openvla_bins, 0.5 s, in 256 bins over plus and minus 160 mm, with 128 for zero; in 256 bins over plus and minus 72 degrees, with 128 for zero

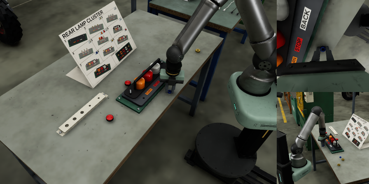R 157 -8 1105, 0 69 72, 99 8 -7, 18. Base. Camera 810, 1 -69 -73

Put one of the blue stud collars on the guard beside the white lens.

125 74 103 128 125 125 22 128 128 128
